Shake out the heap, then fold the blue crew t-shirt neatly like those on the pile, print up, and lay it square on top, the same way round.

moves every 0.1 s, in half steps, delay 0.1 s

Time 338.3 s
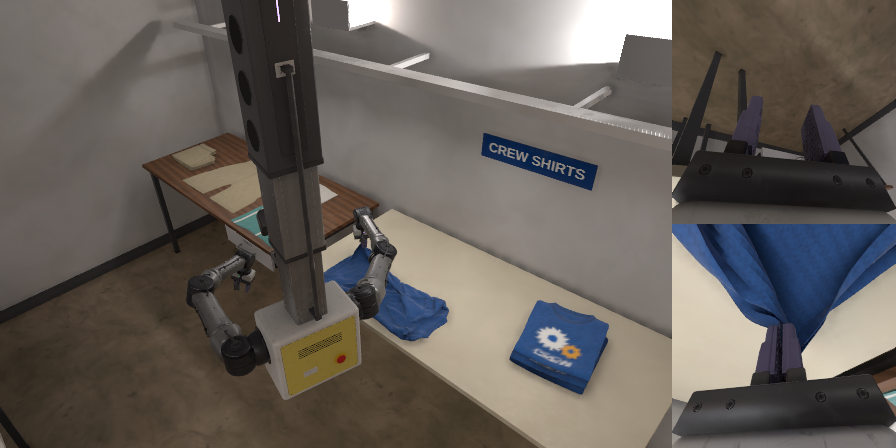C534 R511864747502600499400501492003e530820668 L368866680477597507407476529044e353801602

R466490493497528497500
R465494491497530497500
R466500488498530494500
R468504486498530494500
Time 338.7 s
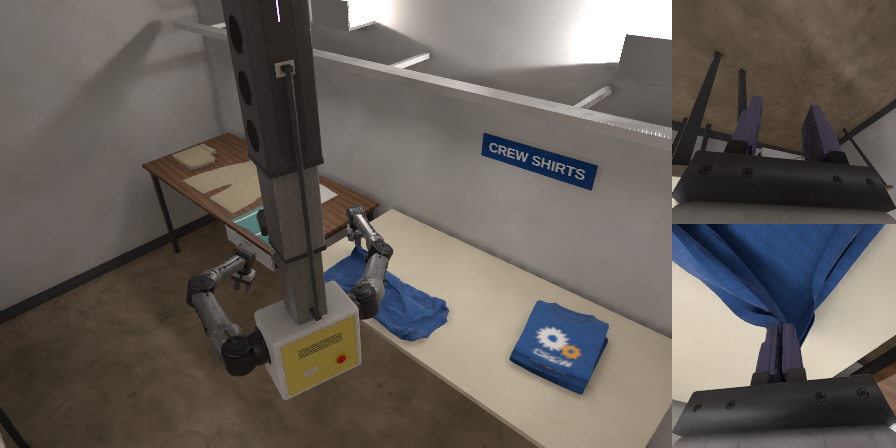C534 R504862746504600496401504514003e526820669 L368867680477597507407476529044e353801602

R467508484496530493500
R467510484496530493500
R467512484497530492500
R471514483497530492500
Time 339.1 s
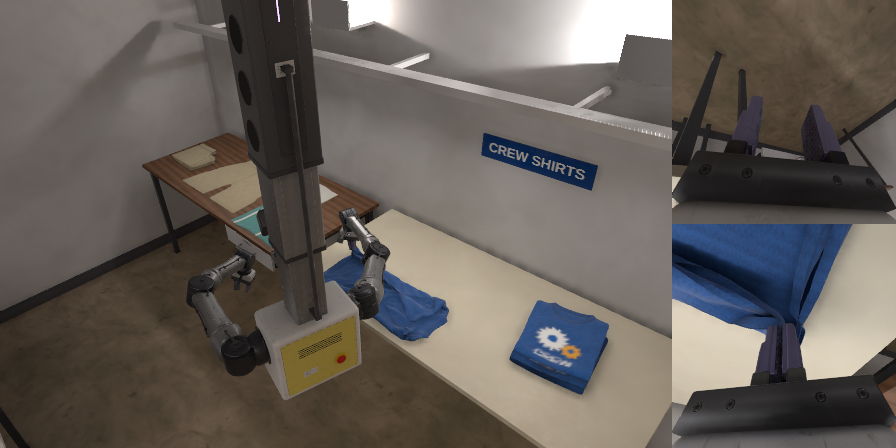C534 R497864742508599493407510535003e522822670 L368866680477597507407476529044e353801602

R473518482496528493500
R477520483496526493500
R480522486497524492500
R483522487497520492500
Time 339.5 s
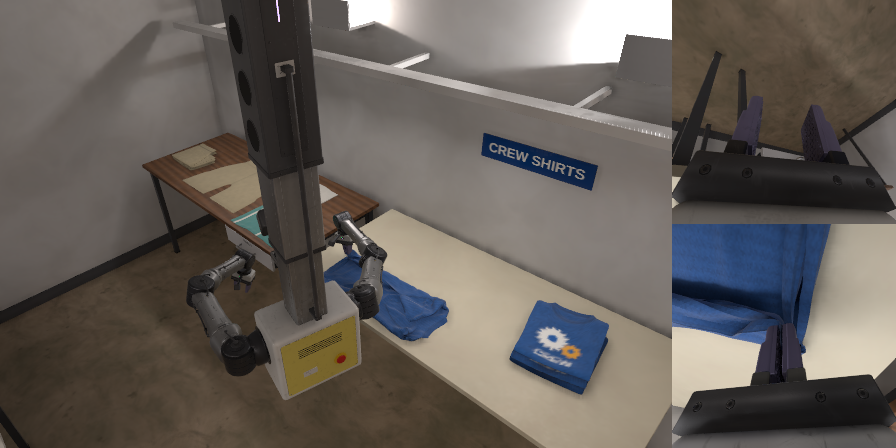C534 R492868739511599488416516552003e519824669 L368866680477597507407476529044e353801602

R488520489496516493500
R493516492496512495500
R494510496
R497504499
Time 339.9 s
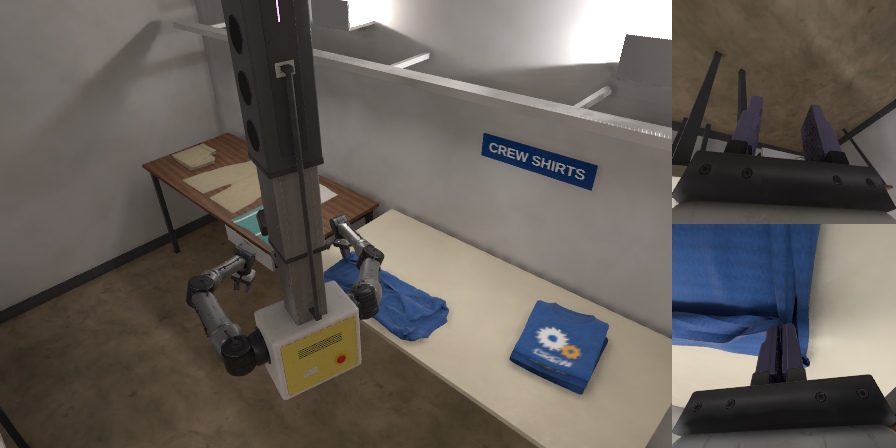C534 R489871737514598485423521560003e516826669 L368866680477597507407476529044e353801602

hold
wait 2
R497504499499504498500
R493510498499506496500
R490514497499506496500
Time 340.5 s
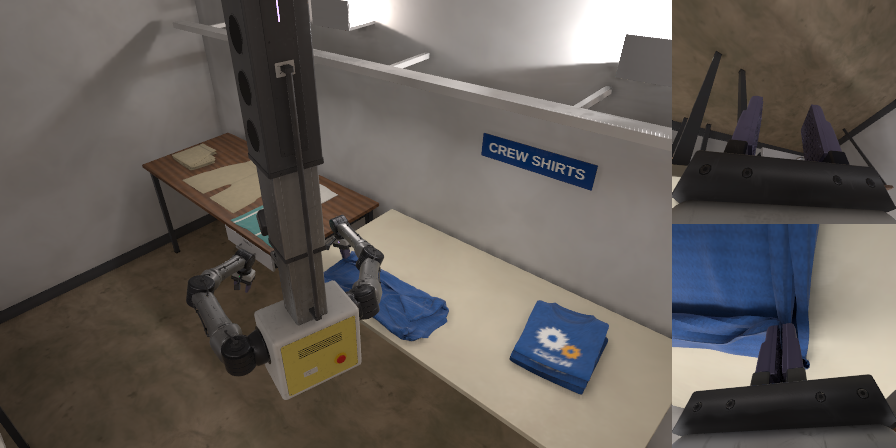C534 R489872737514598485423521561003e516827669 L368866680477597507407476529044e353801602

R490512497499506496500
R493512498499506496500
R491512499499506498500
hold
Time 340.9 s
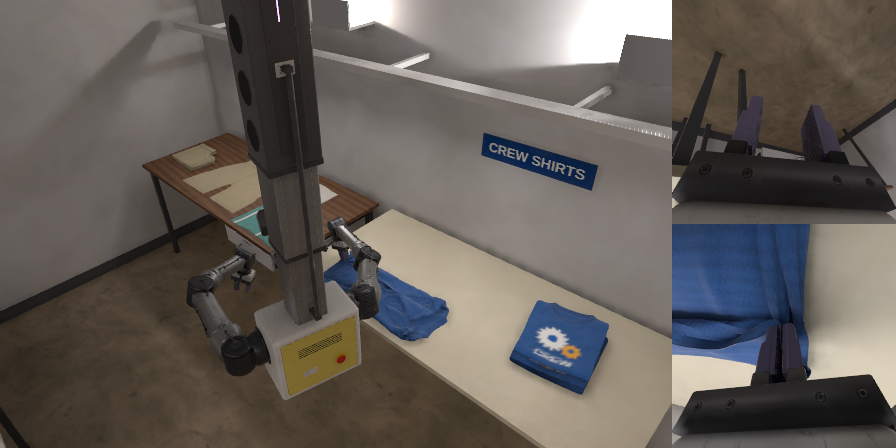C534 R487875736516597483427524564003e512827669 L368867680477597507407476529044e353801602

hold
hold
hold
hold
R498500501499500498511
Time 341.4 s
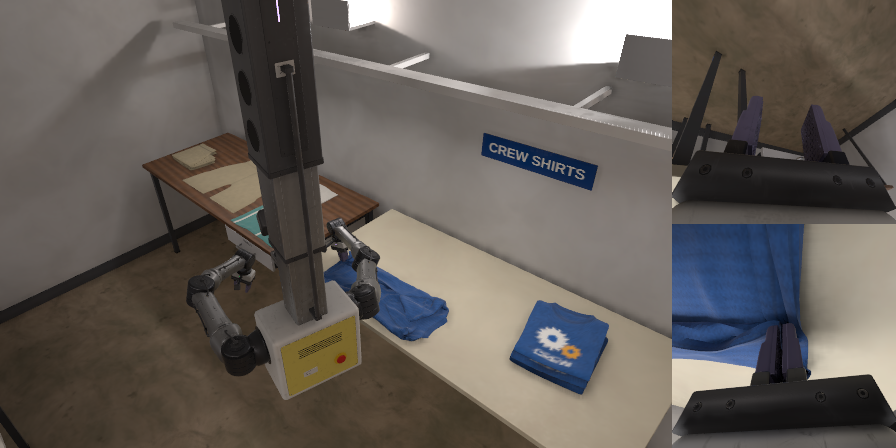C534 R486875736516597482428524565003e512828669 L368867680477597507407476529044e353801602

R495498504499500498525
R491496510
R489496512500500500535
R489494512
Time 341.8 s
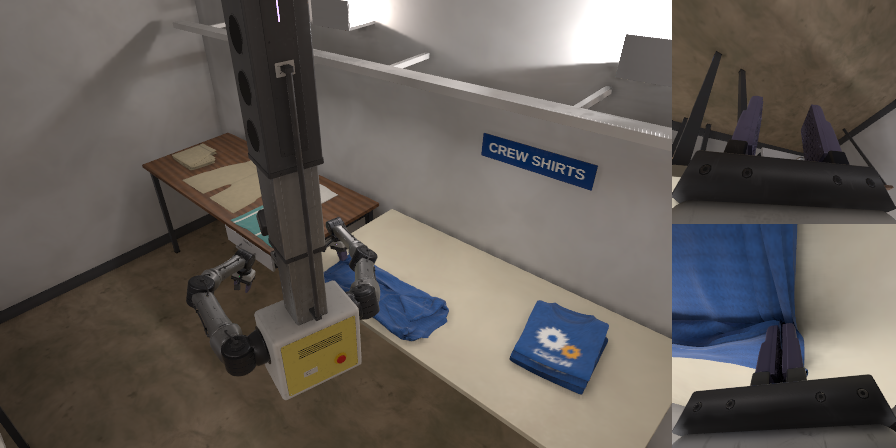C534 R485875737517597482428525565003e509827670 L368867680477597507407476529044e353801602

R489492510503500501536
R491484510503502503500
R492474509506500504533
R494462506508500506500
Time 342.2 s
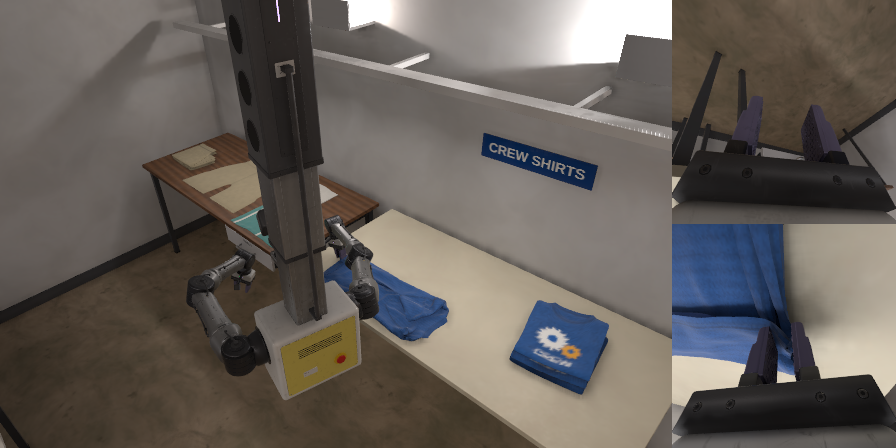C534 R483872739515597483428523566023e504824670 L368867680477597507407476529044e353801602

R499454503510500509518e545492501
R506452498510500511500e556492502
R511454494510500509503
R519458487510500509500
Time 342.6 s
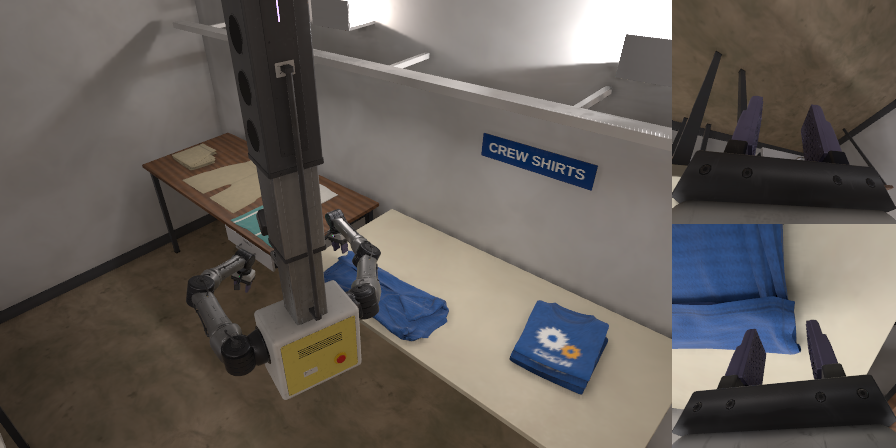C534 R483863740509599491427513567049e512822671 L368867680477597507407476529044e353801602

R524458483510500509500
R526468483507500508500
R519478487504500507500
R510490492
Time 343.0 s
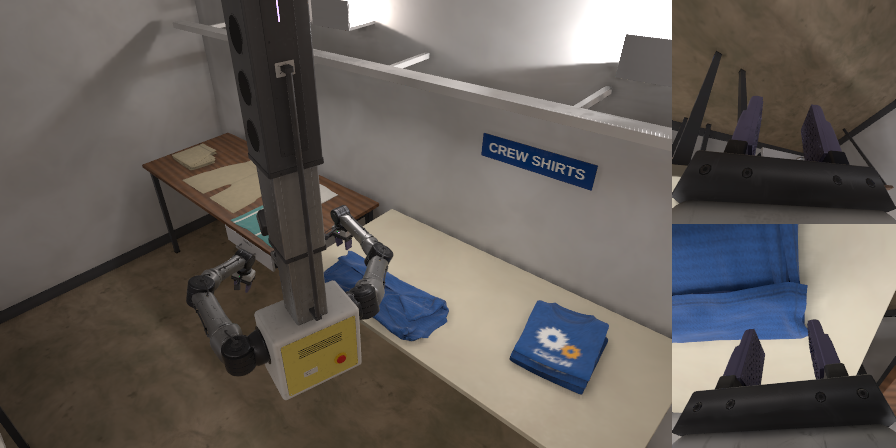C534 R488855736503600497426505567049e525823669 L369867680477597507407476529044e353801602

hold
hold
hold
R488502489500492500500
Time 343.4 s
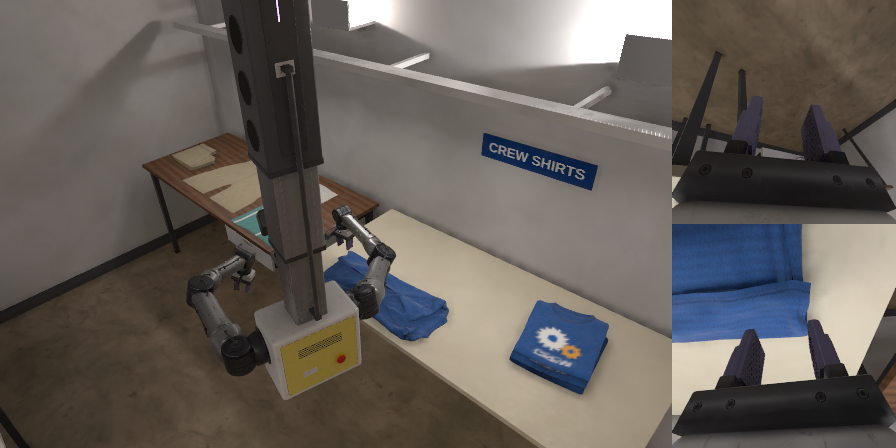C534 R488855736502600497426503567049e528823668 L368866680477597507407476529044e353801602

R475504477500482500500
R465508466501474502500
R458508459501468502500
R455510454501464502500
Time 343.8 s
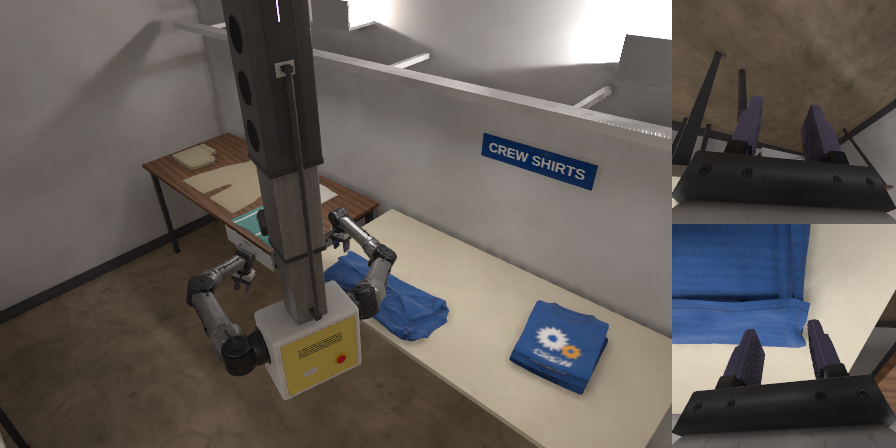C534 R484855732502600498419503559049e529825667 L368866680477597507407476529044e353801602

R450510452501462502497
R450510452501462502497
R450510452501462502500
R450510452501462502500e496508499
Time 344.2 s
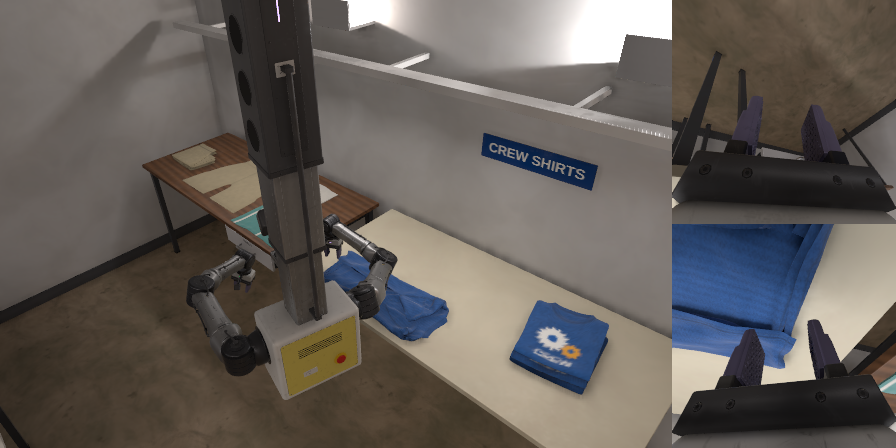C534 R473858721501600500405501532046e530829666 L368866680477597507407476529044e353801602

R450512452500462500500
R453510455500466500500
R456510458499468503500
R463506466499474503500
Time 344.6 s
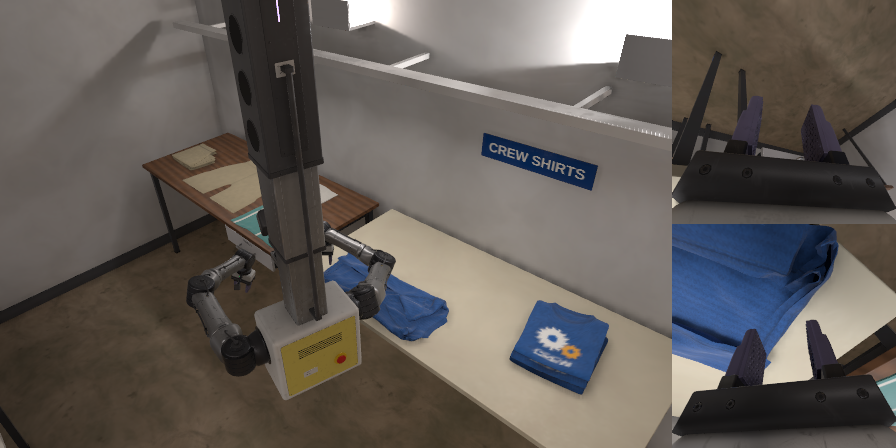C534 R462860711501600500400501506046e528831666 L368866680477597507407476529044e353801602

R474504475501480502500
R487502487500490500500
hold
hold
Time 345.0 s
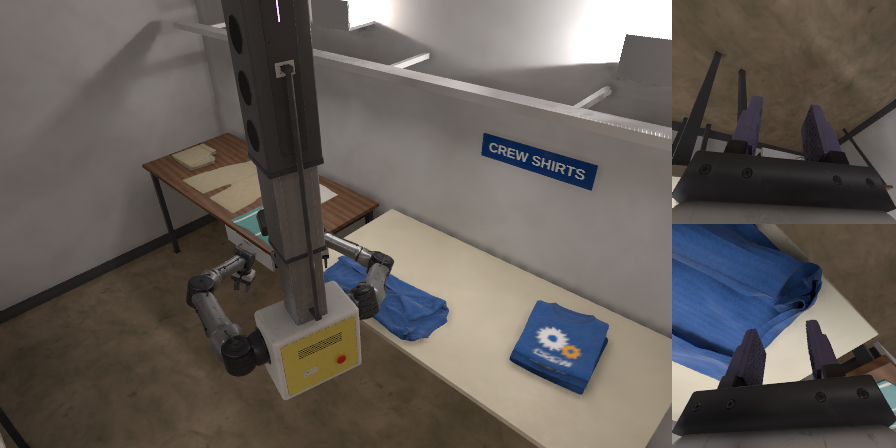C534 R458861706500600500400500494046e527832666 L368866680477597507407476529044e353801602

R500500500
R500500500500502500497
R500502500500508500500
R502504499500516500500e504494501
R501504497500526500500
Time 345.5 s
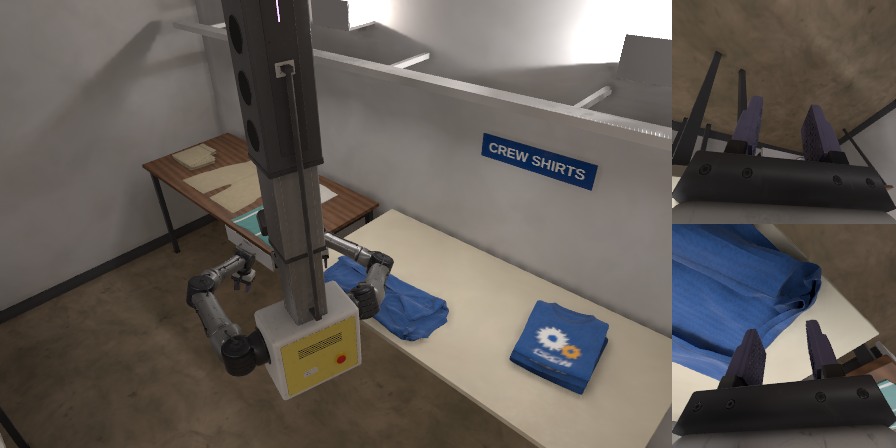C534 R458861706500600500400500496046e526833666 L368866680477597507407476529044e353801602

R504504499500532500500
R504506499500536500500
R504508499500538500497
R503508497500538500500
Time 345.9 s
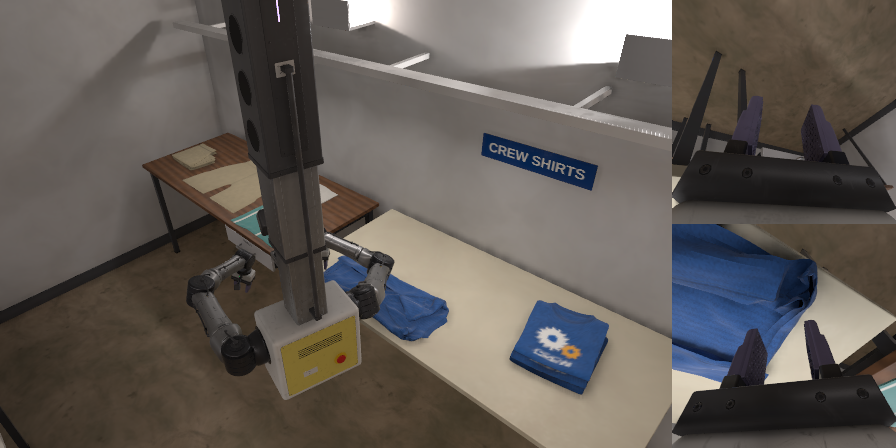C534 R459862706500600500402500518043e527833665 L368867680477597507407476529044e353801602

R504506499500538500500
R504506499500538500500
R504508499500538500497e506502498
R503508497500538500500
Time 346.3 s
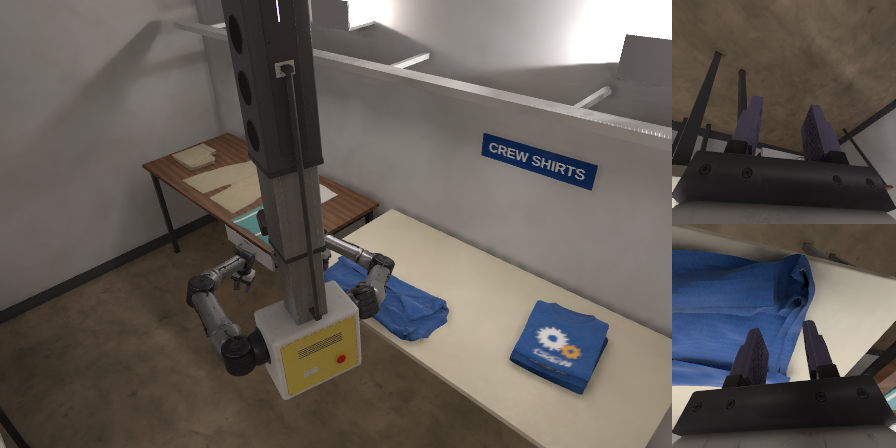C534 R459863706500600500410500545040e527835665 L368867680477597507407476529044e353801602

R504506499500538500500
R504506499500538500500
R504506499500538500497e508500497
R504508499500538500500
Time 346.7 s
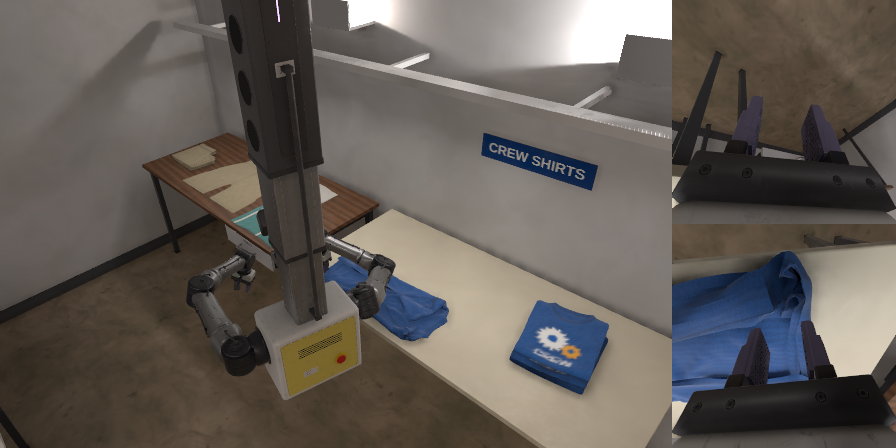C534 R460865705500600500424500565037e528836664 L368866680477597507407476529044e353801602

R506506498500538500500
R506506498500536500500
R503508497500536500497
R503508497500536500500
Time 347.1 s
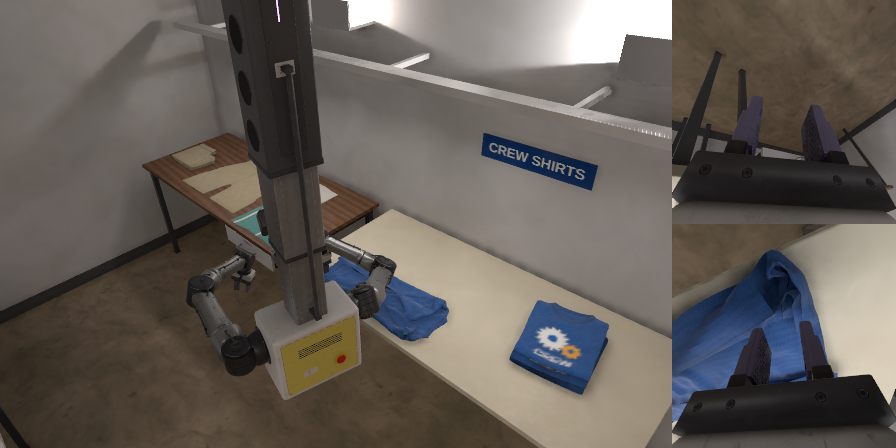C534 R461866705500600500448500585034e529837663 L368866680477597507407476529044e353801602

R502506499500532500500
R502504499500526500500
R502504499500520500500
hold
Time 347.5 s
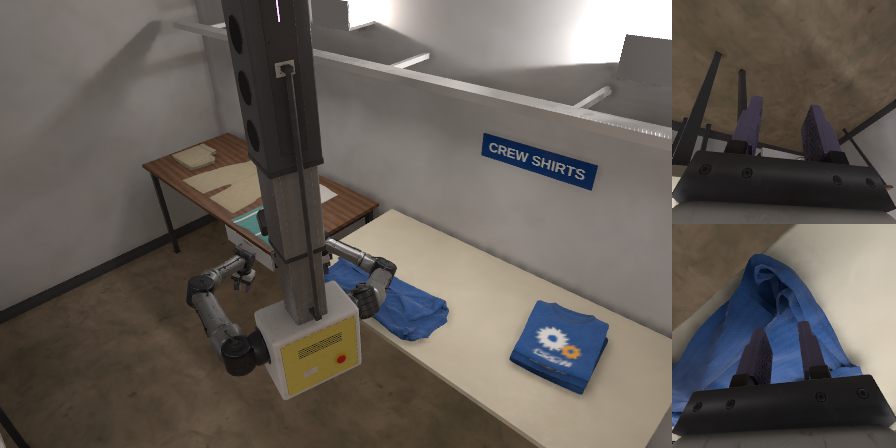C534 R461868705500600500469500595031e529839663 L368866680477597507407476529044e353801602

hold
hold
R502500489500492500493
R506500475500484500481
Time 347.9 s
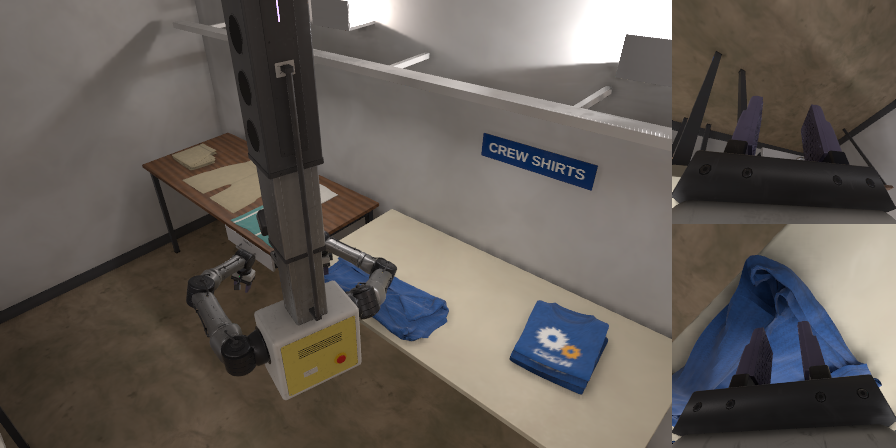C534 R462868705500600500473500596031e529839662 L368867680477597507407476529044e353801602

R509504465500476500500
R508510463500470500469e527496493
R504512469500466500500
R502514476500468500500
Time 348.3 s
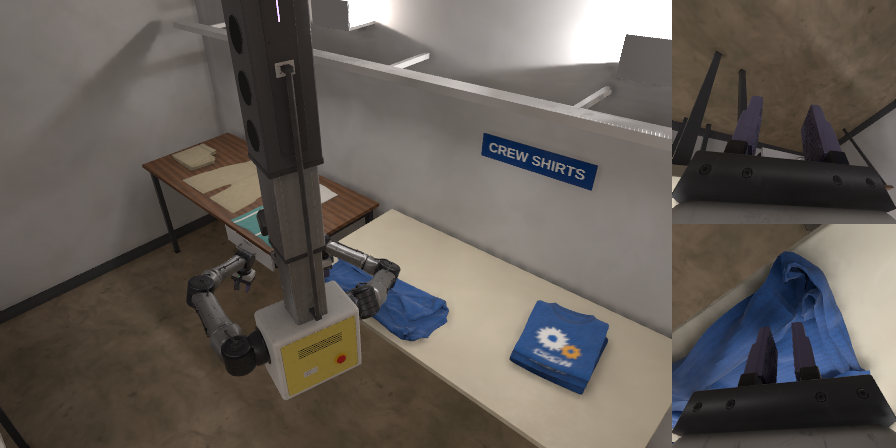C534 R463869698500600500458500591015e534839661 L368867680477597507407476529044e353801602

R498524482500476500500
R495532487500484500500
R493528492500490500500
R494522500500492500500
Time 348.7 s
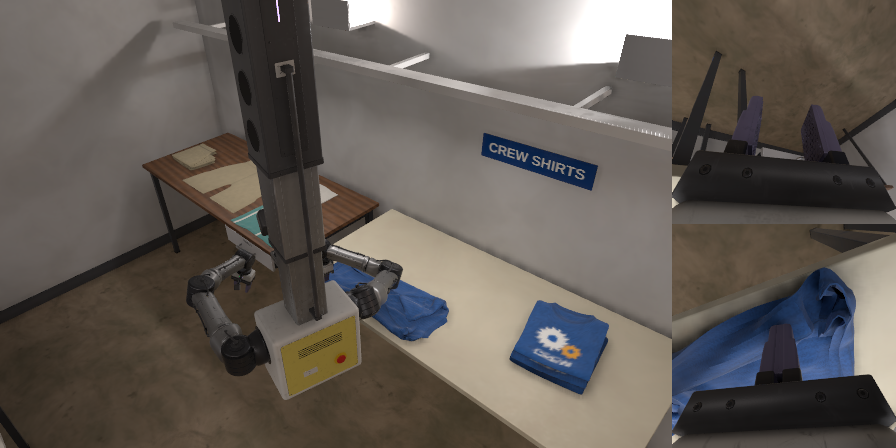C534 R463873694500600500442500582000e536840660 L368867680477597507407476529044e353801602

R487512513
R481508524
R476502529
R478500529
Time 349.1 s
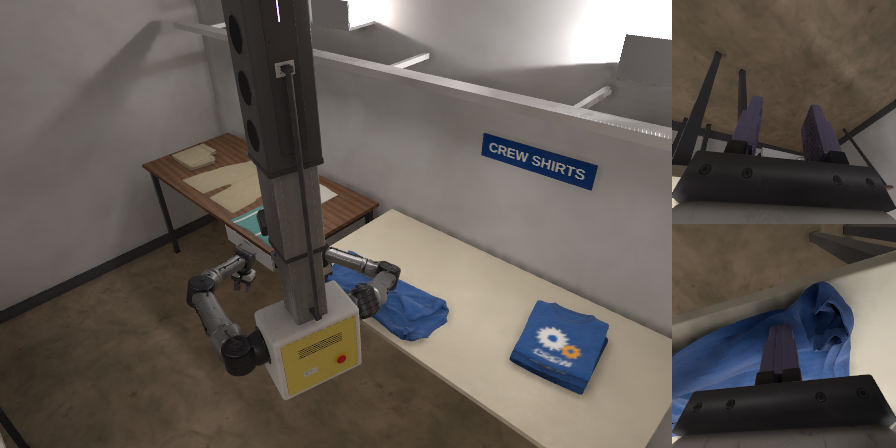C534 R460877696500600500439500579000e533841660 L369867680477597507407476529044e353801602

R479500526
R481500525500500500500
R481500525
R482500527
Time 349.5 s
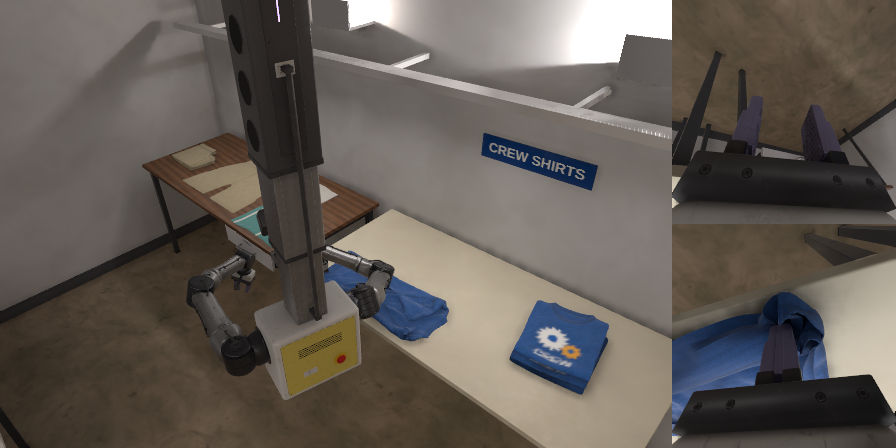C534 R456877702500600500439500579000e526841662 L368867680477597507407476529044e353801602

R480500528
R479498526
R477498527
R478498529
